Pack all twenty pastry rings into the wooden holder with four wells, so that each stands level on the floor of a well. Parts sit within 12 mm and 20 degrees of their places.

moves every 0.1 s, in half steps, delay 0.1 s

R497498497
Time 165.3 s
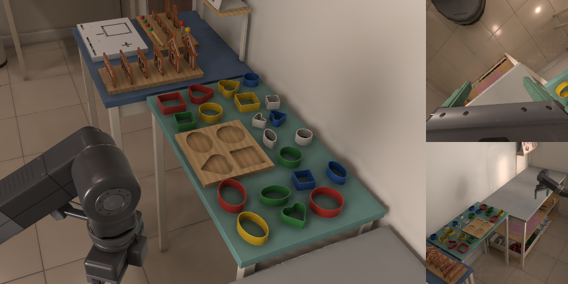C539 R465661357500600500522500598110e379628334

R487496497500498500500
R471496493500494500500
R445492486501486499500
R418490481501480499500
R398488476500476500500
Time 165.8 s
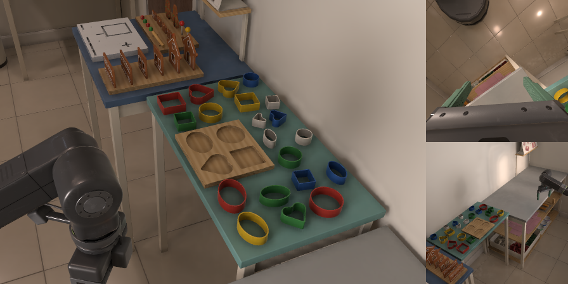C539 R457660355500600500515500599110e372620331

R394490475500474500500
R394490475500474500500
R392488474500474500500
R392488474500474500500
R392490474499476501500
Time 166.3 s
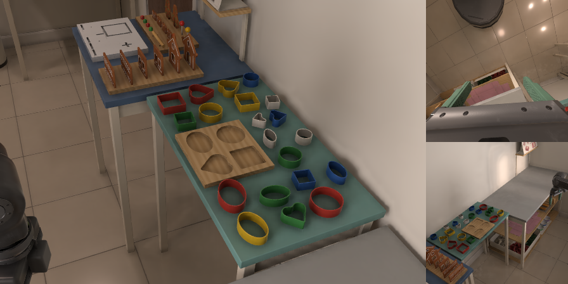C539 R432658349501600500493500600110e343601320

R394490475499476501500
R394490475500474500500
R396490475500474500500
R404490476500476503500
R425492482500482503500
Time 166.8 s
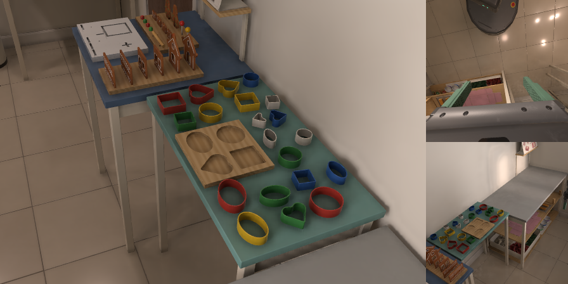C539 R401656341501600500467500594110e317593307

R450494487499488501500
R473498495499494501500
hold
hold
hold
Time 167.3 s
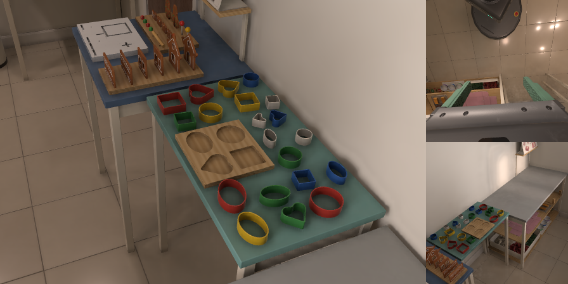C539 R391655339500600500460500592110e307593301

B501501500
R499498499 B502505500
B504510500
B507516500
B510521501
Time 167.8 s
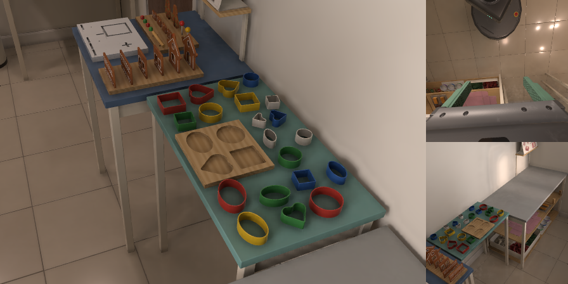C539 R393655342500600500460500592110e308593303

B512525501
B514530500
B516535500
B518539501
B520543501
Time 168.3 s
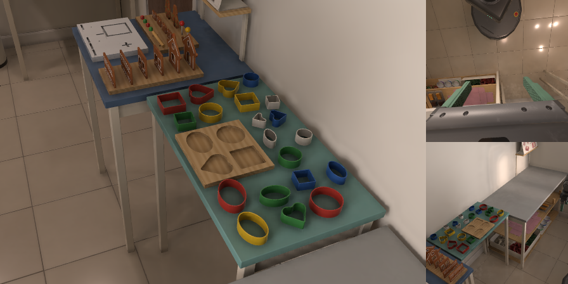C539 R402655354500600500460500592110e318593316

B521547501
B523550501
B525553501
B526557501
B527560501
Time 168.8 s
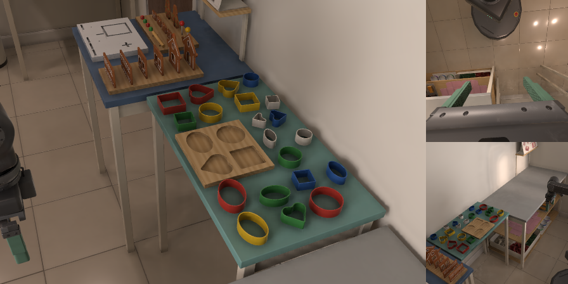C539 R421655380500600500459500591110e335593339

B528562501
B529563501
B530565501
B531566501
B531567501
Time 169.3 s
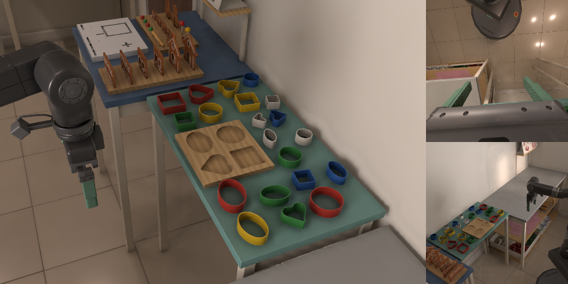C539 R442655412500600500459500591110e357593369

B531567501
B531567501
B530567501
B530566501
B530565501
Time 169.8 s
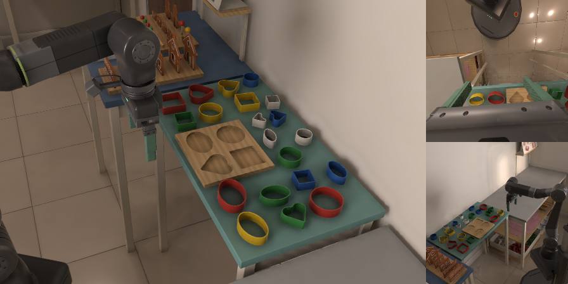C539 R466655445500600500459500591110e380593402

B529563501
B528561501
B527558501
B526556501
B524553501
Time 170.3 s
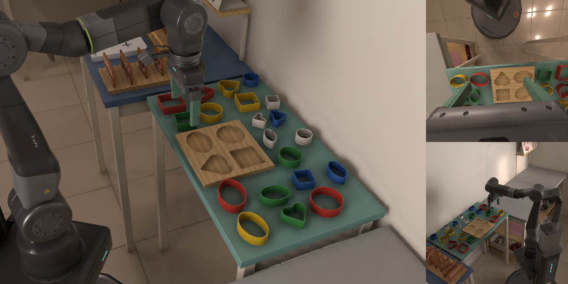C539 R487655476500600500458500591110e402593433

B523550501
B521546501
B519542500
B517538500
B516534501
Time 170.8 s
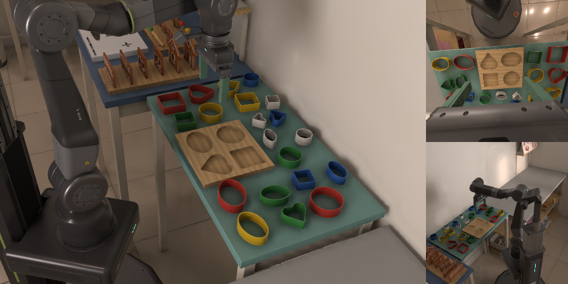C539 R503655499500600500458500591110e418593457

B514529501
B511524500
B509519500
B507514500
B504510500
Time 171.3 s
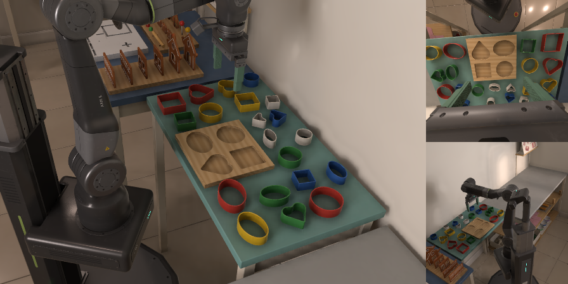C539 R511655511500600500458500591110e428593470

hold
hold
hold
hold
hold
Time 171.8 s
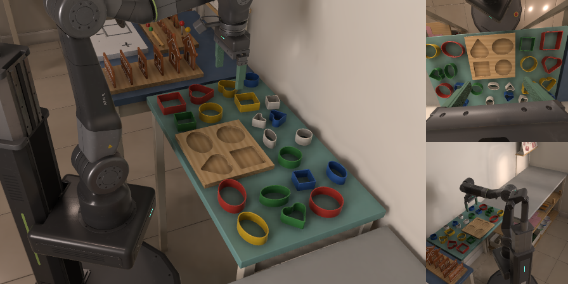C539 R512655513500600500458500591110e429593473

E495506
E477526
E453554
E434576
E432578
E450557
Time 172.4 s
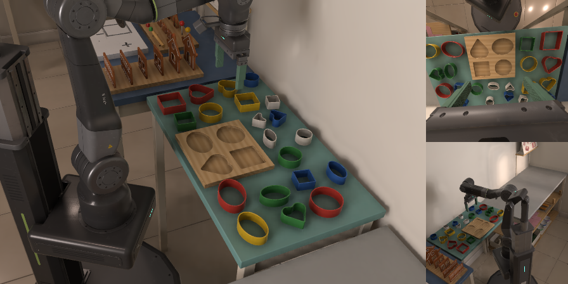C539 R512655513500600500458500591110e429593473

hold
hold
hold
hold
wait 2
R509512500500502500463
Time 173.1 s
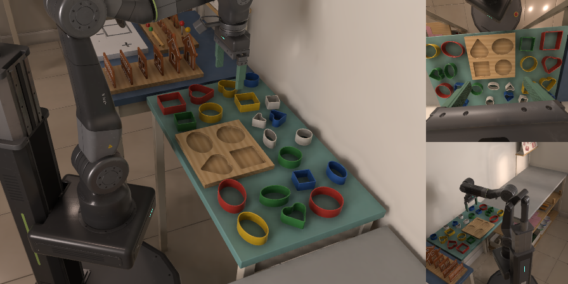C539 R512655513500600500458500591110e429593473

R521528503500504500500
R536550507500506500500
R549568508500510500500
R557578510500510500500
R559582511501510498500
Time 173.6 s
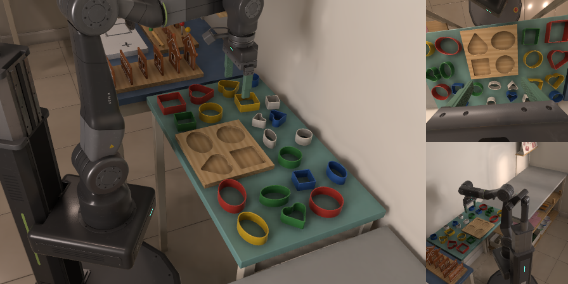C539 R520665514499600500462500593089e436593477

R559582511501512498500
R558582512501512498500
R558582512501510498500
R557580510501510498500
R555574509501510498500
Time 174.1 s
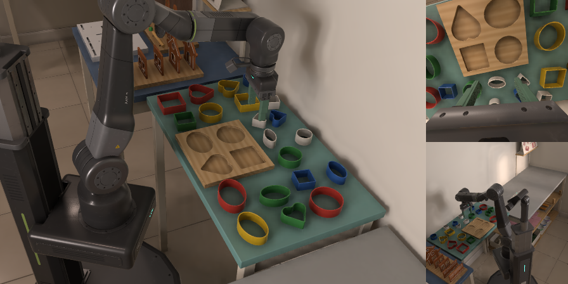C539 R536688518500600500472500596073e455597488

R549568508501510498500
R534550506500508500500
R521530503
R508512501501502498500
hold
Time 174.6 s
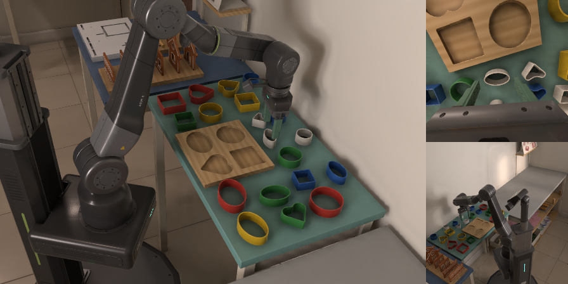C539 R547704520499600500479500598073e469603495

hold
hold
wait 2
R497496497
hold
hold
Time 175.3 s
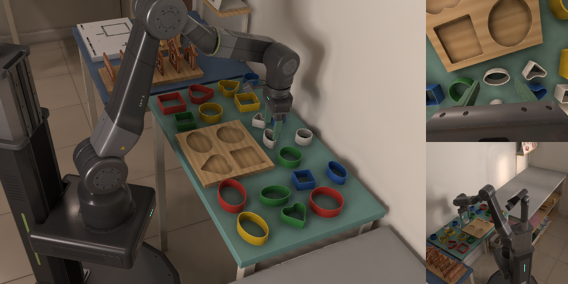C539 R548704520500600500480500598073e469603495

hold
R496512498500498500500
R496526498
R496534498500498500500
R498530499
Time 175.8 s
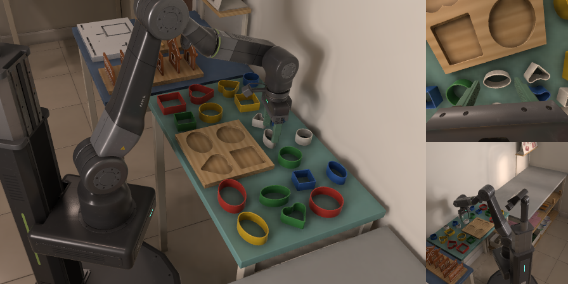C539 R547708520500600500479500598073e470603495

R498522499
R498512499
hold
hold
R498498499501500498482
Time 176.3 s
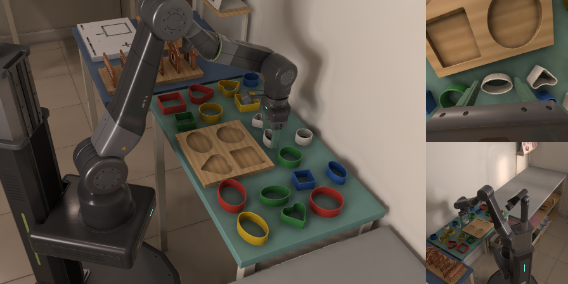C539 R547712520500600500478500598073e472604497

hold
R499498497500500500500
hold
hold
hold
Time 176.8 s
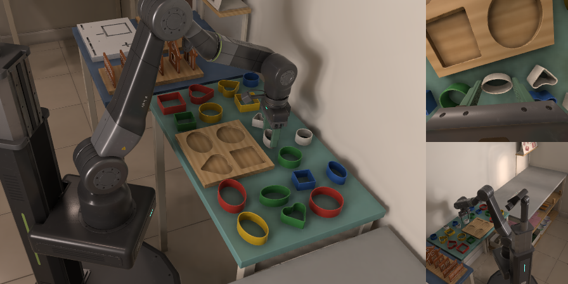C539 R547712520500600500478500598063e472604497

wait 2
R496482498500500500490
R492466499
R469448495500496500500
R442440492500494500500
R416448487500492500500
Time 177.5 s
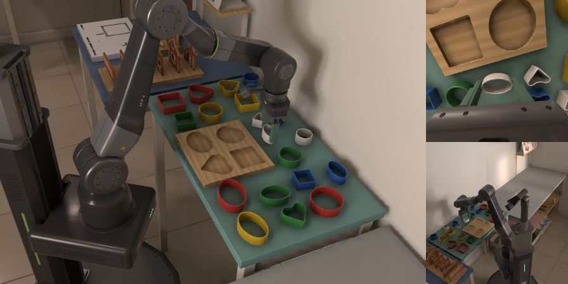C539 R546708520500600500478500598063e468602494

R403466486500490500500
R396480487500488500500
R396488487499488502500
R395496486499490502500
R396504487501490503500
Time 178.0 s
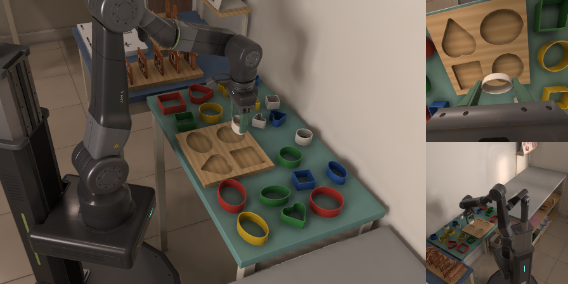C539 R522698517501600500469500595063e445594484

R403510488502490501500
R413514488500490500500
R439516490499492502500
R463514495
R484508497
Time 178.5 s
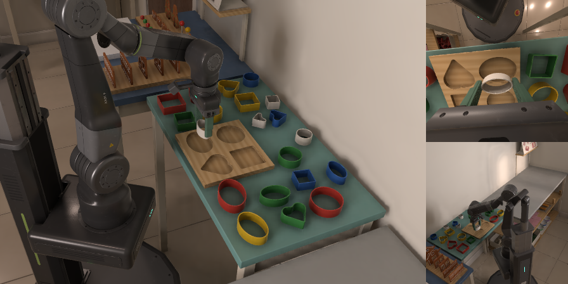C539 R496700513501600500460501592063e429593472

hold
hold
hold
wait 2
R502500501
hold
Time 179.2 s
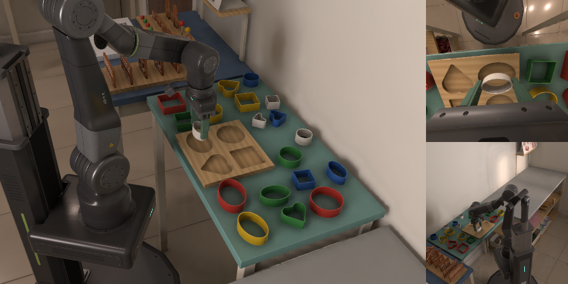C539 R494701513500600500460500591063e428593471

hold
R501500498
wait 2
R500506500
R500514500
R498524499
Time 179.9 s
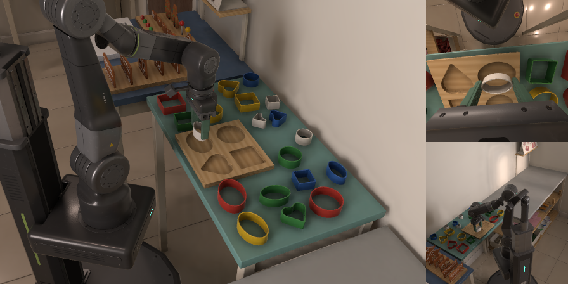C539 R494702513500600500460500591063e428593472

R499528497
R501528498
R500526500
R500520500
R500512500501500498510
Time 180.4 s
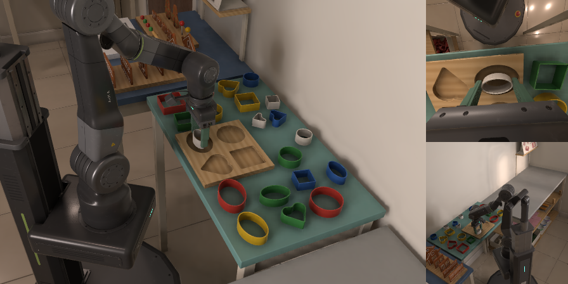C539 R494710513500600500460500591063e432593475

R501504498501500498507
hold
hold
hold
hold
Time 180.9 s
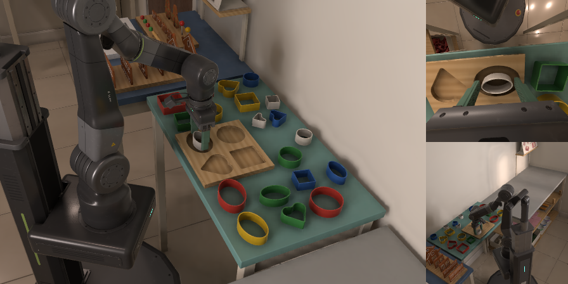C539 R494711513501600500460500591070e433593476

hold
hold
R500484500
R503468499
R526456492500502500500
R554454482499502502512
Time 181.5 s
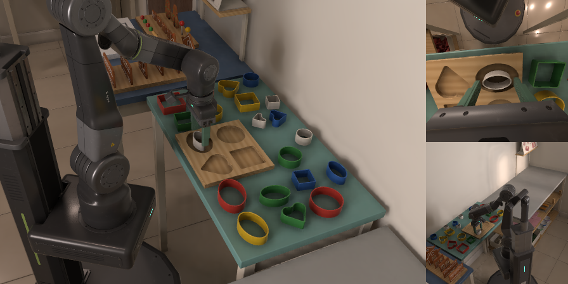C539 R495706513501600500460500592070e431593474

R579464476499502502500
R592480470500502500500
R599490469500502500500
R600492467500504500500
R600496467
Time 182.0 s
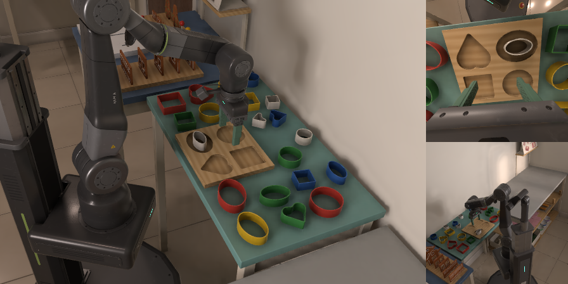C539 R518699506499600500462499592082e440593479

R600498467499502497500
R600500467499504497500
R599500469
R597500468500502500500
R597502468500504500500
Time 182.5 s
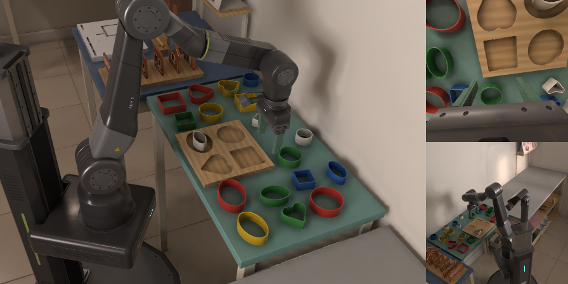C539 R545699498500600500464500593082e461598485

R597504468
R597506468499502497500
R597508468499502497500
R595510468499504497500
R590514470
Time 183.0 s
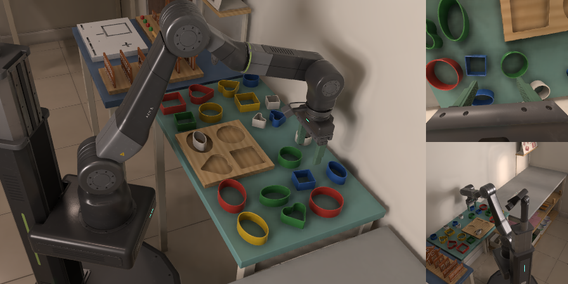C539 R572700490500600500467500594082e483608486

R579516474500502500500
R556514481500502500500
R533510489
R513502495
hold
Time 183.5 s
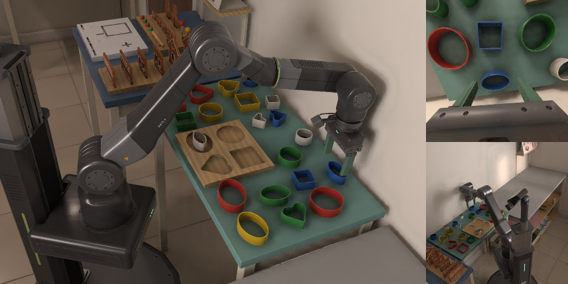C539 R589704485499600500469500595082e499620485

R498498499
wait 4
R496496498
hold
hold
hold
R503504499500498500500
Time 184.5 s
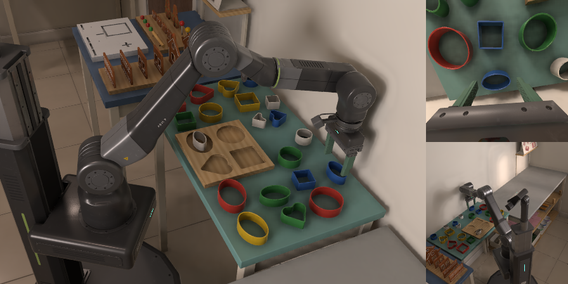C539 R589704485500600500469500595082e500620485

R507510499500494500500
R507512499500494500500
R507514499501494498500
R503524497
R499532497
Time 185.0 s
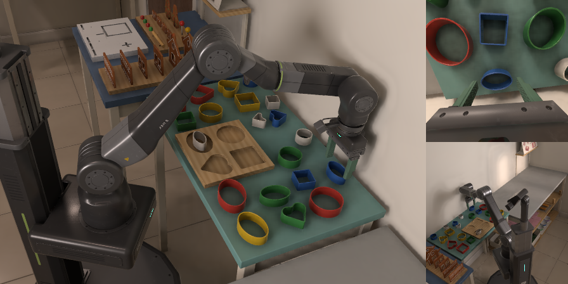C539 R591707484500600500464500593082e502621485

R498524499
R497512501500500500500
R497504501
R498500499
R499498497500500500482
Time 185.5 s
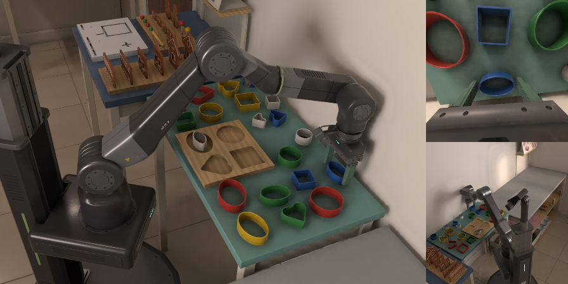C539 R591712485500600500464500593082e503623486

hold
hold
hold
hold
hold
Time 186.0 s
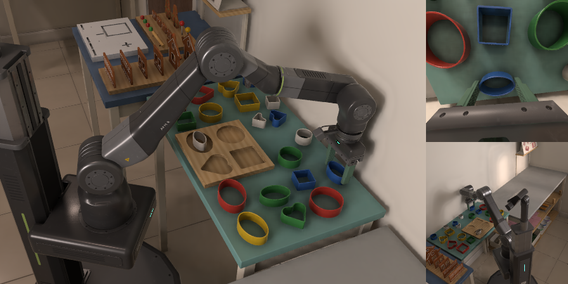C539 R591712484500600500464500593072e503623485

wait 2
R497482501
R490466502
R466452509
R435450517
R414456526500498500500
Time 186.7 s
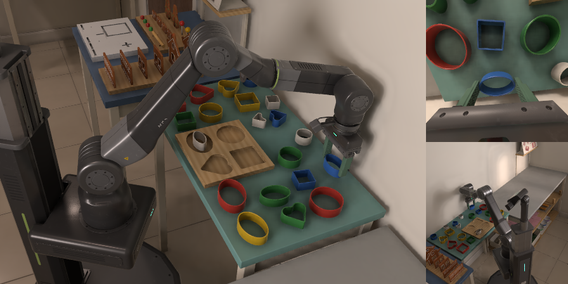C539 R586705486500600500464500593072e499619485

R404470530
R400480528
R399484530500498500500
R399486530
R398490529501498503500
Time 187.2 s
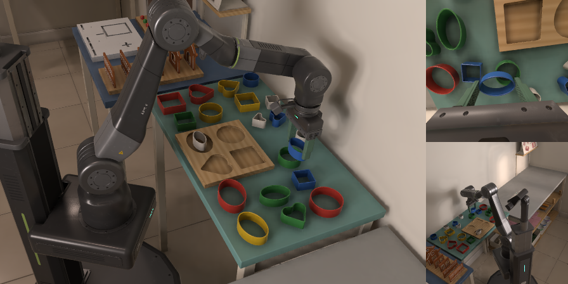C539 R563699493501600500463500593072e477605486

R398492529501498503500
R399494530
R399496530500498500500
R399498530
R398500529
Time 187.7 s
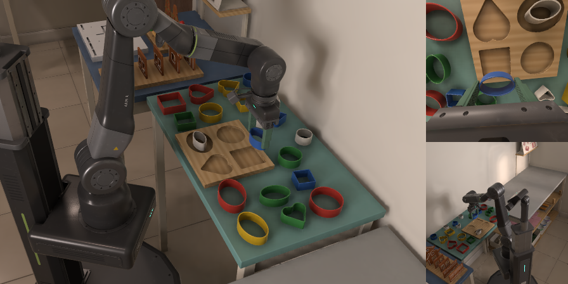C539 R533697502501600500461501592072e455596484

R399502530502498501500
R399504530
R401506531
R406510529499498502500
R417512525
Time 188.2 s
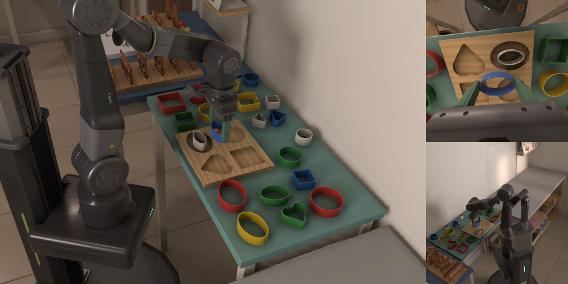C539 R505699510501600500460500592072e435593476

R440512517
R463510510
R482506505
R495500502502500501500
hold
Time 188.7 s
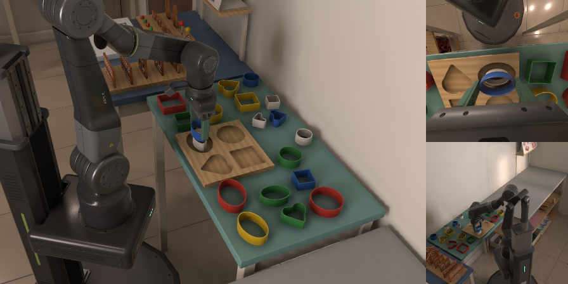C539 R493701513500600500460500591072e428593471

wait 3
R503500499
hold
hold
R500500500
hold
hold
R501508498
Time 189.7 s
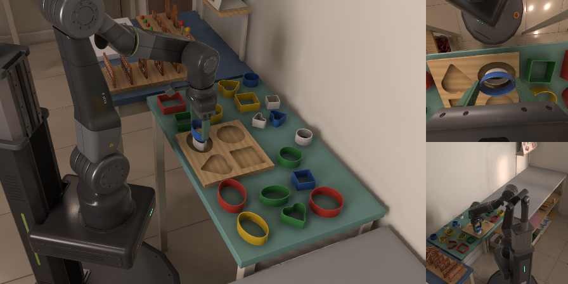C539 R494701513500600500460500592072e428593471

R498516499
R498524499500502500500
R498528499
R501528498
R501526498
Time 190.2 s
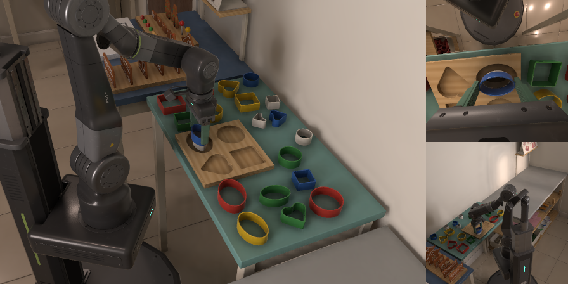C539 R493705513500600500460500592072e430593474

R500520500
R500512500500500500510
R500504500500500500507
hold
hold
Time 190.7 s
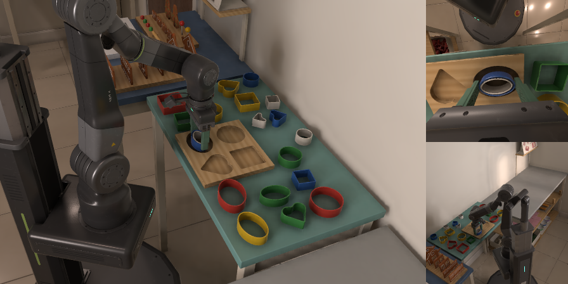C539 R494711513500600500460500592073e433593476

hold
hold
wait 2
R499484497
R502468495
R517454481
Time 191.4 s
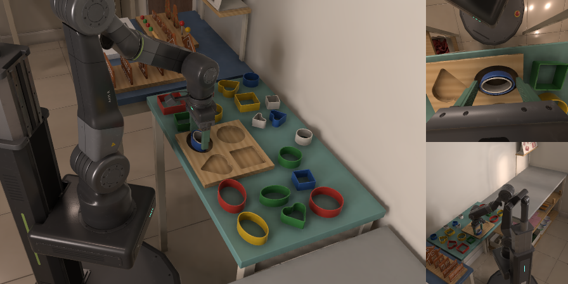C539 R494708513500600500460500592079e432593476

R534450463500504500484
R553462445500506500500
R565478432500508500500
R570490426498508499500
R569494423498508499500
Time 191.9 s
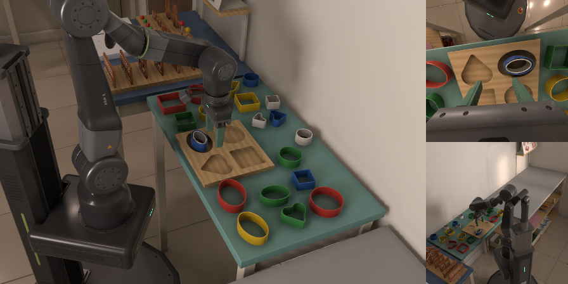C539 R504699502500600501464499593063e431593473

R571498424498508499500
R571500424498508499500
R570504426498508499500
R570506426498508499500
R570510426498508499500
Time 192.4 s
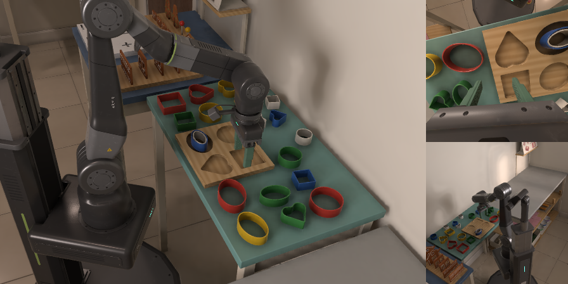C539 R525699480500600500472499596063e444594476

R570512426498508499500
R564516430500508500500
R555520439501506498500
R541518457499504497500
R525514474
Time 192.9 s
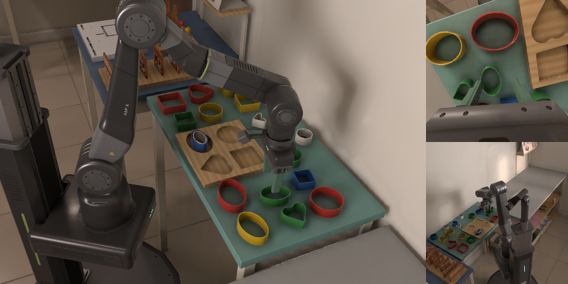C539 R543703462500600501478499598063e462598474

R509506489498502499500
R502502496
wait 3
R497498501
hold
R497498501
R497498501
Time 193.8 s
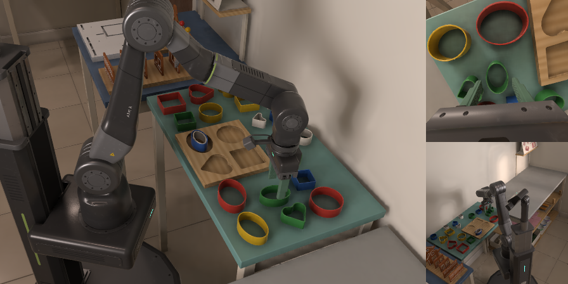C539 R545704460500600500480500598063e466599474

hold
hold
R498512499500502500500
R497526501500504500500
R497534501
R500530500
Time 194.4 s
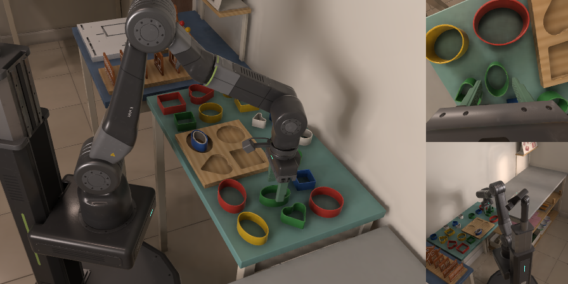C539 R545708460500600500481500598063e467599474

R500522500
R498512499
hold
R497500501
R497500501500500500482
hold
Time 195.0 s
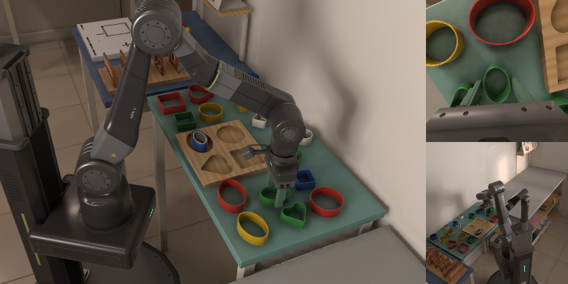C539 R545712460500600500481500598063e470601474

R498498499
hold
hold
hold
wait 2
R498484499
